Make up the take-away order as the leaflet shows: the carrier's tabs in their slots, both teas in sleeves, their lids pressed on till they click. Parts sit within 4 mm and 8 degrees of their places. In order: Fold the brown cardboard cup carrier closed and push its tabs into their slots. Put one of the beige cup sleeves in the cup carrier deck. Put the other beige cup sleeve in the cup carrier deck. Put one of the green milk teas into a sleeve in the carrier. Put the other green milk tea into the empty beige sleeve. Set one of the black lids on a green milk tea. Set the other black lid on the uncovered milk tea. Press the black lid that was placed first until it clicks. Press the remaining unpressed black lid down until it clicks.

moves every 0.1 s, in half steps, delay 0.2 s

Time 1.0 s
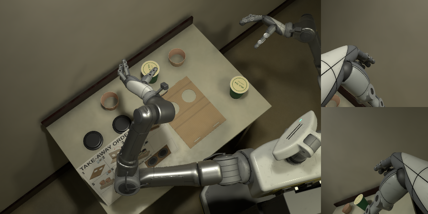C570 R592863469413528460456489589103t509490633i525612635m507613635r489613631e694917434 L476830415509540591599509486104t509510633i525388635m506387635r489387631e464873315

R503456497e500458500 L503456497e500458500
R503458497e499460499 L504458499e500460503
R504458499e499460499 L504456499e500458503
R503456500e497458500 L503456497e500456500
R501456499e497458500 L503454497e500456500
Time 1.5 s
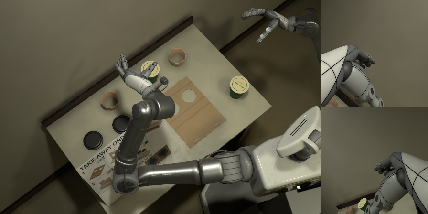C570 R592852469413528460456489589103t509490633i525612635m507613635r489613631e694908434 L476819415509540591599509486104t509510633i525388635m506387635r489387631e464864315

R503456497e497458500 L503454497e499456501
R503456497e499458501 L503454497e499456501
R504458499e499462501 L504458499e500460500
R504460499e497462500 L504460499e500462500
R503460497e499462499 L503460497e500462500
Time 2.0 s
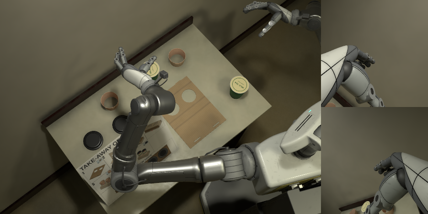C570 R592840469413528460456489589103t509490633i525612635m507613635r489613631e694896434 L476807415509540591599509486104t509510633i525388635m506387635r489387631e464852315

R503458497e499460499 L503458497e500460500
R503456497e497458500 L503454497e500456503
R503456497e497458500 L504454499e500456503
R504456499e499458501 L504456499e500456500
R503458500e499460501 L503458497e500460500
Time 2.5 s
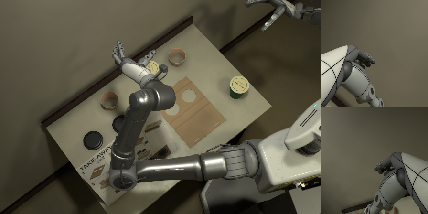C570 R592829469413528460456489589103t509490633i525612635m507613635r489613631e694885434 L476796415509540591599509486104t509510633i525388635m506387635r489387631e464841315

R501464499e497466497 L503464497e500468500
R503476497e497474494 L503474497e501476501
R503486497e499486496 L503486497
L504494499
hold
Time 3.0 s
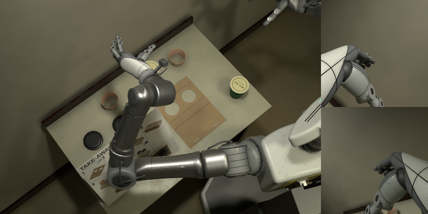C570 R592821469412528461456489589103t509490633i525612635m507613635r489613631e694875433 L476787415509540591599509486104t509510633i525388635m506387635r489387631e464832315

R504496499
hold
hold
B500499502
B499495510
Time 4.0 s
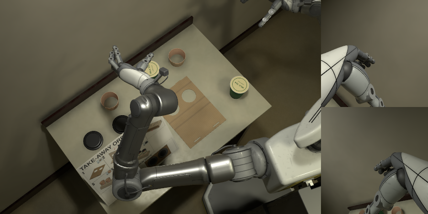C570 R585820467416528453449489585103t509490633i525612635m507613635r489613631e692874438 L474787403501540592599509494104t509510633i525388635m506387635r489387631e469831305

B497464571
B496463573
B497464572
B497466569
B497469563
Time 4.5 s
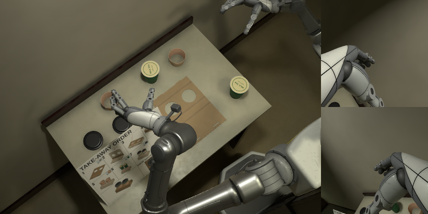C570 R565820454433528431426489567103t509490633i525612635m507613635r489613631e673874459 L477787362475540588597509523104t509510633i525388635m506387635r489387631e502831264

B497473554
B498479543
B498485531
B499491517
hold
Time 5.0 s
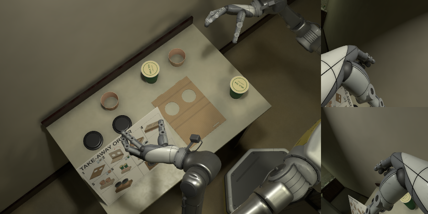C570 R554820444447528420416489552103t509490633i525612635m507613635r489613631e661874468 L484787338460540582591509540104t509510633i525388635m506387635r489387631e525831247

hold
hold
hold
hold
hold
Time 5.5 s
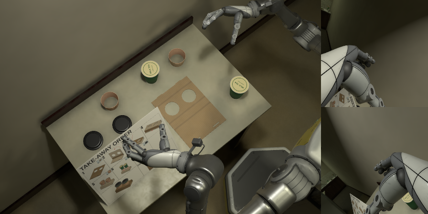C570 R552820443448528419415489551103t509490633i525612635m507613635r489613631e658874469 L485787336458540582590509542104t509510633i525388635m506387635r489387631e529831244

hold
hold
hold
hold
Rm500499500
Ri498500500m499487501r500493501
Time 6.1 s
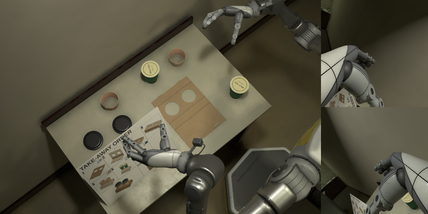C570 R553820443448528419415489551103t509490633i525612635m507613635r489613631e659874469 L485787336458540582590509542104t509510633i525388635m506387635r489387631e529831244

Ri495500500m498454486r499465497
Ri493500499m499444464r500436470
Ri494500499m501456452r500443450
Rm501481466r503473449
Rm501495485r501495471
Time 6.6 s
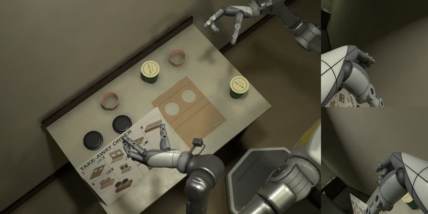C570 R553820443448528419415489551078t509490633i519612635m505557609r487556613e659874469 L485787336458540582590509542104t509510633i525388635m506387635r489387631e529831245

Rm501499493
Rm501500495r500500497
hold
hold
R505494495498498500500
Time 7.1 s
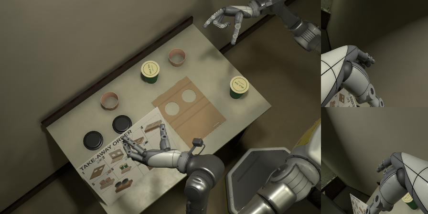C570 R553820443448528419415489551073t509490633i516612634m507547581r489543572e659874469 L485787336458540582590509542104t509510633i525388635m506387635r489387631e529831245

R505486485492496502500e496498499
R505476473485492505500e494496501
R505464462476486505500e490494502
R507454454468482504500e486492501
R510444447460480504500e485490499
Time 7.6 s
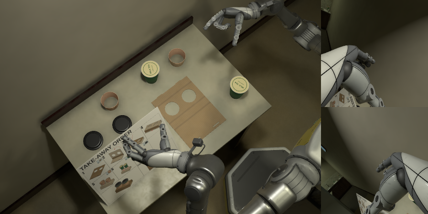C570 R553816439452520415413491548073t509490633i516612634m507547581r489543572e658874469 L485787336458540582590509542104t509510633i525388635m506387635r489387631e529831244

R513436444453476501500e484490499
R513430446445472499500e480488500
R510426451436470495500e480488500
R506424460428468486500e477486499
R499428474422466479500e477484499
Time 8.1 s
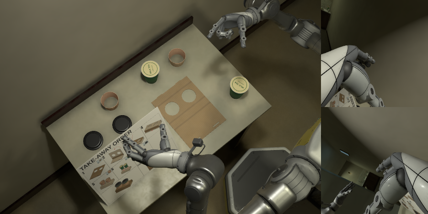C570 R556798424472480406404507527073t509490633i516612634m507547581r489543572e654870470 L485787336458540582590509542104t509510633i525388635m506387635r489387631e529831244

R485436487418466470500e475484499
R467452499412468461500e473482497
R446470507408470451500e473480497
R421496514408472439500e473478497
R401528514408476431500e469472498
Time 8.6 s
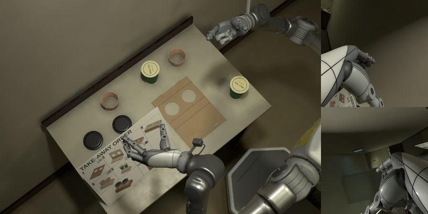C570 R550779421482422440409537479073t509490633i516612634m507547581r489543572e648865471 L485787336458540581590509542104t509510633i525388635m506387635r489387631e529831245

R387562505411482422500
R378600492416488411500
R381636479423496404500e458450496
R398672470430506398500e455452491
R423704463439514394500e455450489
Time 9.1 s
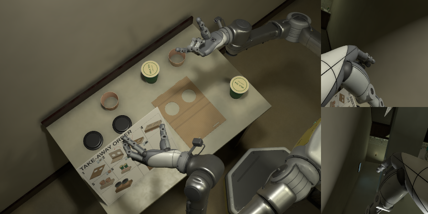C570 R517795425430429503450547427073t509490633i516612634m507547581r489543572e640856470 L485787336458540581590509542104t509510633i525388635m506387635r489387631e529831245

R453722469447518392500e454448487
R484728481450524394500e456452485
R509720494451530400500e462462483
R525704503449536408500e463474479
R535682509445540419500e469484480
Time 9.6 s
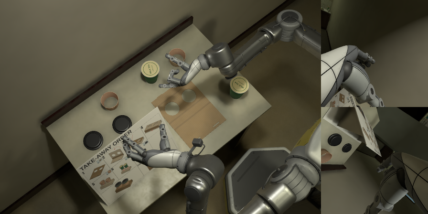C570 R501858419409525533476533409073t509490633i516612634m507547581r489543572e629847467 L485787336458540581590509542104t509510633i525388635m506387635r489387631e529831245

R537660511443544430500e473496479
R537636511445548440500e475504479
R533614510450550447500e479508478
R530592506454546456500e481510479
R526574505460542465500e486512482
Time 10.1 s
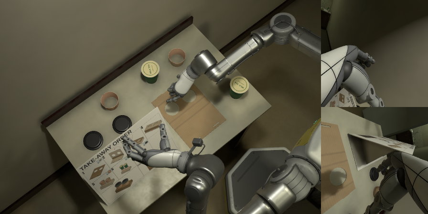C570 R513909421469592525448505415073t509490633i516612634m507547581r489543572e621846461 L485787336458540581590509542104t509510633i525388635m506387635r489387631e529831245

R521556504468538472500e489512484
R517542505477530476500e491508486
R513528503482522483500e489508488
R508518500488514490500e492508489
R506506499495508497500
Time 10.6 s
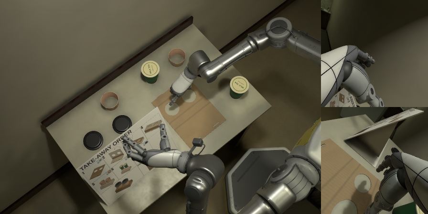C570 R518925422497600504425500434073t509490633i516612634m507547581r489543572e619848458 L485787336458540581590509542104t509510633i525388635m506387635r489387631e529831245

R504500499
hold
hold
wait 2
R504496499
R506494499
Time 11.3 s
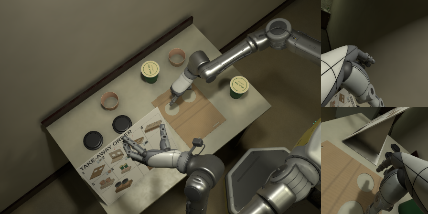C570 R519927422500600500421500438073t509490633i516612634m507547581r489543572e619849458 L485787336458540582590509542104t509510633i525388635m506387635r489387631e529831245

hold
hold
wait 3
L507500505502502500500
L513502514505506497500
L518506527513514491500e499508504
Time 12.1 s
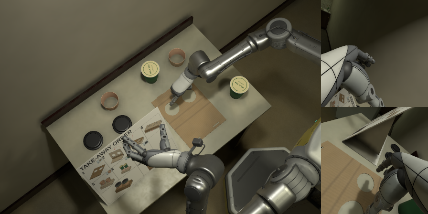C570 R519926421500600500421500438073t509490633i516612634m507547581r489543572e619848458 L485787336458540582590509542104t509510633i525388635m506387635r489387631e529831245

L527510541518520486500e497514505
L537512552525526481500e494520511
L547510562531532473500e492526512
L558506566538538466500e491530518
L571500567544542456500e491536518
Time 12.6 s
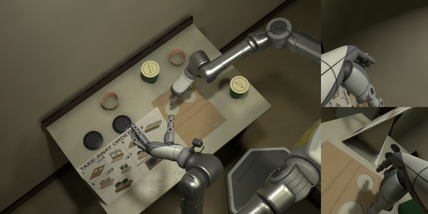C570 R519926421500600500421500438073t509490633i516612634m507547581r489543572e619848458 L492790347478530593596491525104t509510633i525388635m506387635r489387631e528834246

L579490565550544447500e490540522
L581478557556548435500e492542528
L581464547560550422500e492548528
L572450532561550410500e491552535
L555438519561552400500e490554541
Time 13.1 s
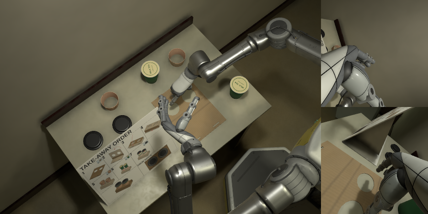C570 R519926421500600500421500438073t509490633i516612634m507547581r489543572e619848458 L514786364521483596579444473104t509510633i525388635m506387635r489387631e526842251

L528432507559554388500e491556545
L493432497556554376500e492558549
L458444494552554367500e494558552
L422466500546556358500e495560556
L395496513541556351500e496560562
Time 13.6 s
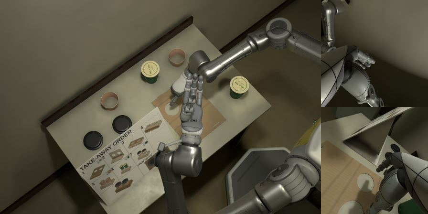C570 R519926421500600500421500438073t509490633i516612634m507547581r489543572e619848458 L519766366502419559479442421104t509510633i525388635m506387635r489387631e524854260

L379534535536556346500e499558564
L382570561527556345500
L406602591518556349500
L446620615510556359500e497534566
L490632633499556367500e495524564
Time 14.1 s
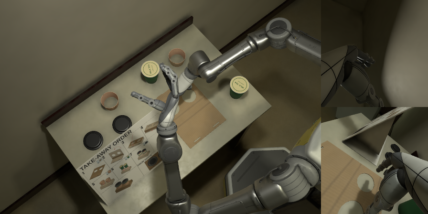C570 R519926421500600500421500438073t509490633i516612634m507547581r489543572e619848458 L486776376429460558430550448104t509510633i525388635m506387635r489387631e523867274

L529636639488554374500e492510559
L547638631479548380500e488498551
L549638610470536384500e485486544
L542636585461524390500
L535630560455512399500
